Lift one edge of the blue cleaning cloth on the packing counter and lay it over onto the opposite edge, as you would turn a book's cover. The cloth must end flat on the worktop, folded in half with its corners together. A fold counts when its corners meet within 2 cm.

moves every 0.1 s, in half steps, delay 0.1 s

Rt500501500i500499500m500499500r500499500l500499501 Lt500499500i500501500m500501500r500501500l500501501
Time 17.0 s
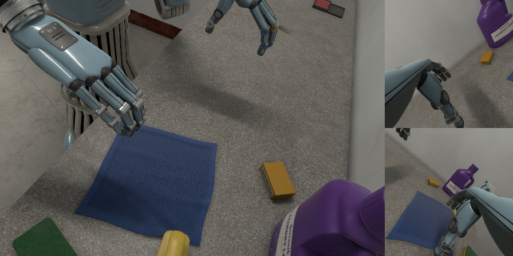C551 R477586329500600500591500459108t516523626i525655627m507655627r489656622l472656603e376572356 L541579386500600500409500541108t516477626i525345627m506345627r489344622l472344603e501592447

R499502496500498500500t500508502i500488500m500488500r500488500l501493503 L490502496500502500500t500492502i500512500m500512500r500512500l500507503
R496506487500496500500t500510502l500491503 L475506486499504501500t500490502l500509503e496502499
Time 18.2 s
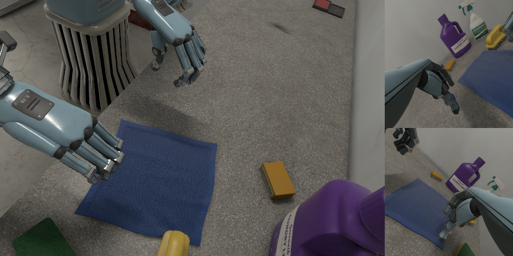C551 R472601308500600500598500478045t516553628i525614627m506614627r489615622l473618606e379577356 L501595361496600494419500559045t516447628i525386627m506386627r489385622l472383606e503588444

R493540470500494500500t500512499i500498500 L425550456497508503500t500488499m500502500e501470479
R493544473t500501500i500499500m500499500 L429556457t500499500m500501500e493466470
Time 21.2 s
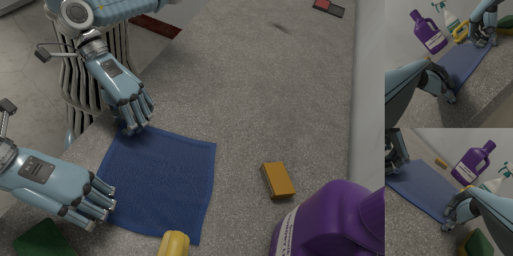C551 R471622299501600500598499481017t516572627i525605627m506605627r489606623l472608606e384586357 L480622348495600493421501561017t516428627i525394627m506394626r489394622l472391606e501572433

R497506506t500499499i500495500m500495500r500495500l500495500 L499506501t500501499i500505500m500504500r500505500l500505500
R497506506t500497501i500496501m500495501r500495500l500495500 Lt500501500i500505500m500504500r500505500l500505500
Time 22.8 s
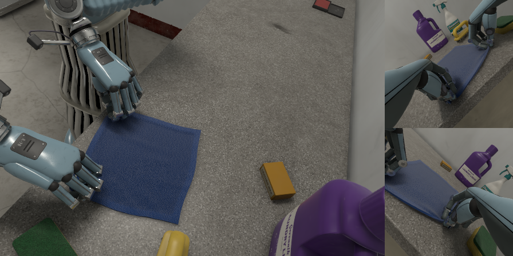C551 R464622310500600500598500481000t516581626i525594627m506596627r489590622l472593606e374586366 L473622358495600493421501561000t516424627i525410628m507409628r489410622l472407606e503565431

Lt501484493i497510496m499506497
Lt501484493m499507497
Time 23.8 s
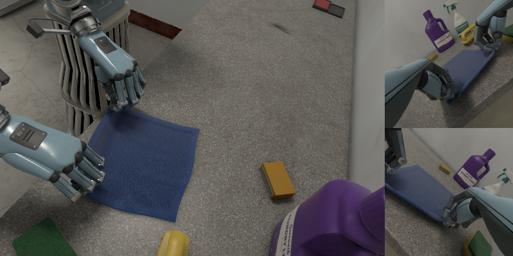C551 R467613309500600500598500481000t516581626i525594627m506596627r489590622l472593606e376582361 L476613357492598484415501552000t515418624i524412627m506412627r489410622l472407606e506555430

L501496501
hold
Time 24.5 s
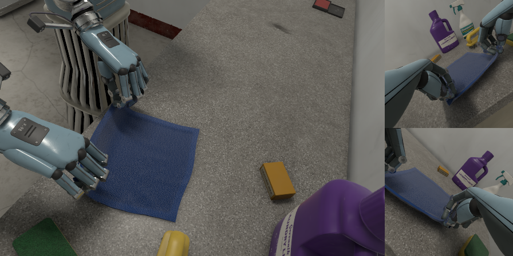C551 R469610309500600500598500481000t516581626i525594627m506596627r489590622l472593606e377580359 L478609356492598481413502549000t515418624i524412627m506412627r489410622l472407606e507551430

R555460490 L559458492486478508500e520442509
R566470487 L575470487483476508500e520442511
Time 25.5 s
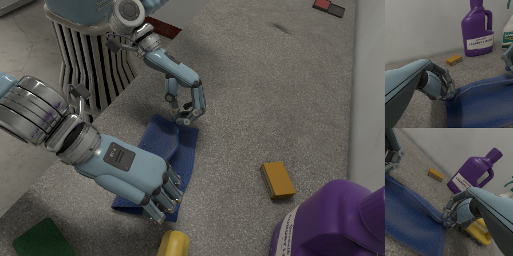C551 R505616301500600501598500480000t516581626i525594627m506596627r489590622l472593606e405581345 L517615347491590457402499520000t515418624i524412627m506412627r489410622l472407606e517553438

R516522499 L517524497
R507512499 L506512500
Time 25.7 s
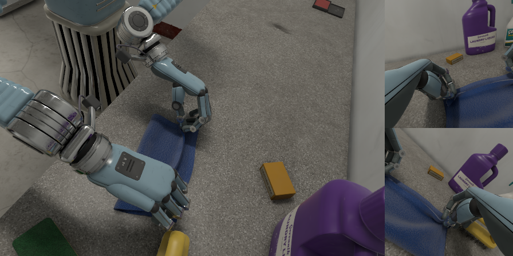C551 R506618301500600501598500480000t516581626i525594627m506596627r489590622l472593606e407582345 L519618347491590457402500520000t515418624i524412627m506412627r489410622l472407606e517555439

L501504501
hold
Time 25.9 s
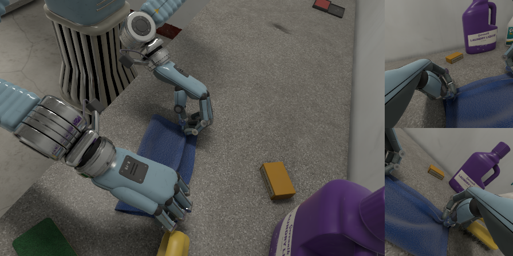C551 R507619300500600500598500480000t516581626i525594627m506596627r489590622l472593606e407583345 L519619347491590457402500520000t515418624i524412627m506412627r489410622l472407606e517555439

hold
R501498501m500493498 Lm500504498
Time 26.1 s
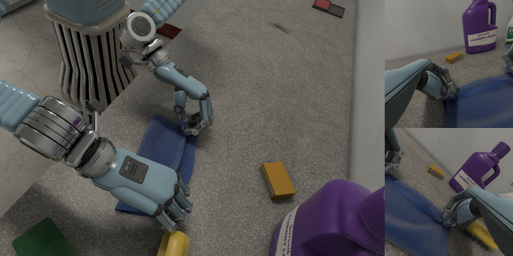C551 R507619300500600500598500480000t516581626i525594627m506596627r489590622l472593606e407583345 L519619347491590457402500520000t515418624i524412627m506412627r489410622l472407606e517555439

Rt502509497i499497499m501499499r500506501l500505501 L500496500t502496499i500501499m500497500r500494501l499494501
R499496501t501495501i500511501m501511500r500515501l498516501 Lt501509503i502487501m500489501r500485501l498484501
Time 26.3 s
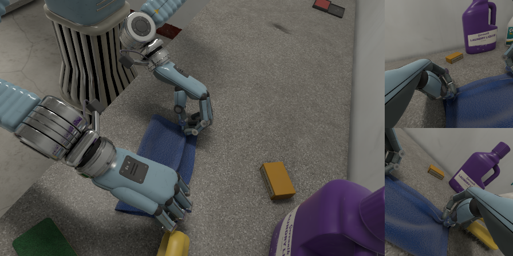C551 R507619300500600500598500480000t516581626i525594627m506596627r489591623l472594607e407583345 L519619347491590457402500520000t516418624i524411627m506411627r489409623l472406607e517555439

R499494501t501486502i501519501m500514500r500520500l498521500 L499494501t501515503i502480501m500475500r500480500l499482501
R500488500t500480501i500520500m500515500l501518499 L499490501t500519502i500478500r500485500l501481499
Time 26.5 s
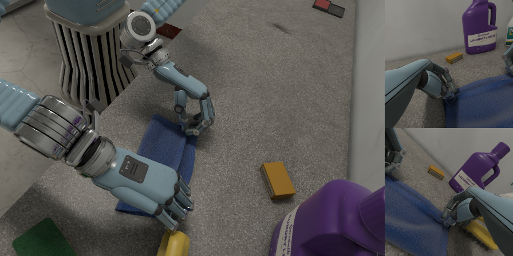C551 R507618300500600500598500480011t516577627i526603628m507604628r489603623l470607608e407582345 L519618347491590457402500520007t517424626i526401628m506401628r489397623l471394608e517555439

R500482500t500485500m500512499r500511499l501511499 L500482503i499484499m500484499r500489499l501488499
R497470500t500494500i499505500m500506500r500507499l502505499 L500470503r500493499l501493499
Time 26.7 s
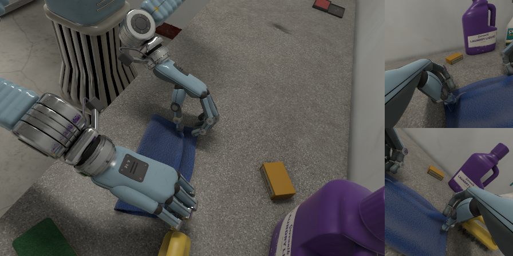C551 R507616300500600500598500480033t516565628i526615627m507613627r489611623l472616607e407582345 L519616347491590457402500520031t516435627i525388628m506387627r489389623l472384607e518554439

R494454500t500498499i499500500 L496456504
R487438499t499496498 L489438508i500499500e510462504
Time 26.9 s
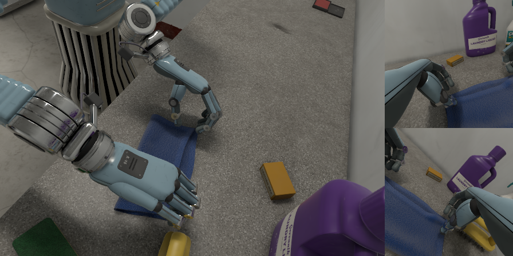C551 R506612300500600500598500480037t516562629i525616628m506615627r489615622l472618606e407579344 L519612347491590457402500520036t516438629i525385627m506385627r489385622l472382607e519552439

R479428496t500501498 L482428516e511452506
R469426494 L476426521e508454503
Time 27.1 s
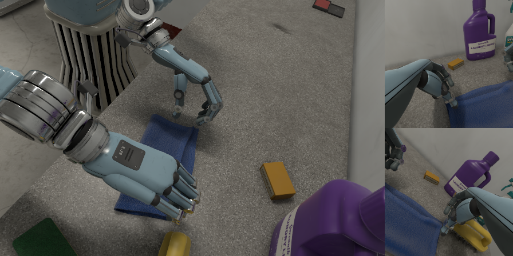C551 R504604300500600500598500480038t516561627i525615627m506615627r489616622l472618606e405575342 L517604349491590457402500520037t516439628i525385627m506385627r489384622l472382607e520546440

R465430493 L470432524
R463440491 L470442524
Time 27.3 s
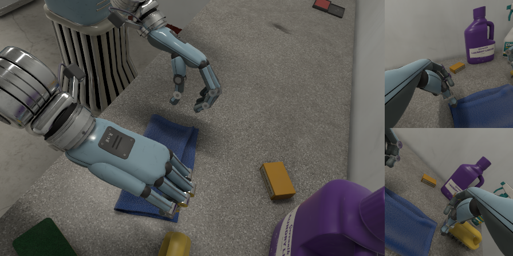C551 R500596299501600500598499480036t516563627i525615627m506615628r489616622l472618606e402572342 L514596351491590456402500520036t516437627i525385627m506385627r489384622l472382607e521542441

R466452491 L472452523
R473466493 L477466520
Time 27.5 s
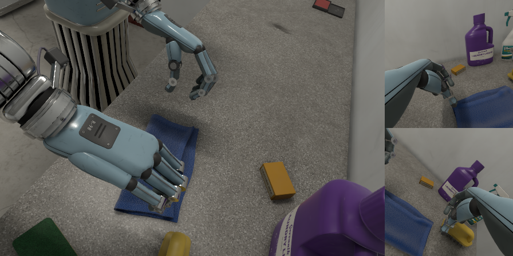C551 R496590298501600500598499480036t516563627i525615627m506615628r489616622l472618606e400569341 L511590354491590456402500520036t516437627i525385627m506385627r489384622l472382607e521539441

R480478494 L483478514
R490488499 L490488507
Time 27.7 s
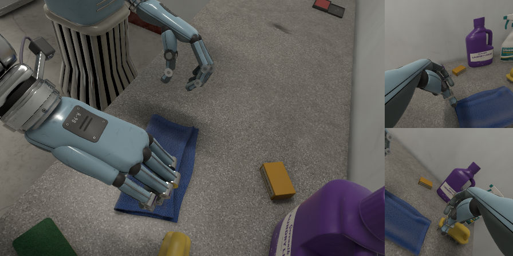C551 R494588297501600500598499480036t516563627i525615627m506615628r489616622l472618606e399568341 L509588356491590457402500520036t516437627i525385627m506385627r489384622l472382607e522538441

R497496500
hold
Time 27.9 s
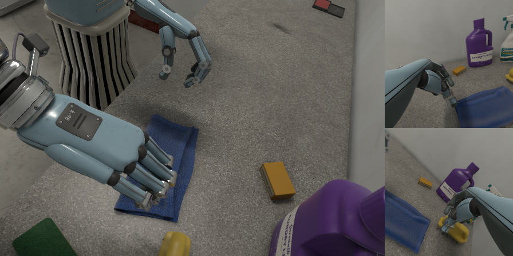C551 R493588297500600500598500480036t516563627i525615627m506615628r489616622l472618606e399567341 L508587356491590457402500520036t516437627i525385627m506385627r489384622l472382607e521538441

hold
L503500517
L506500531e516494516
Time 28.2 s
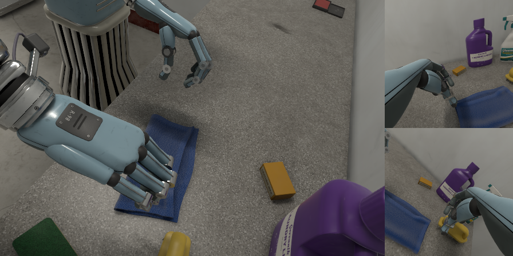C551 R493588297500600500598500480036t516563627i525615627m506615628r489616622l472618606e399567341 L508587356491590457402500520036t516437627i525385627m506385627r489384622l472382607e522538442

R500498503 L510500538e520488523
L508500534e518494521
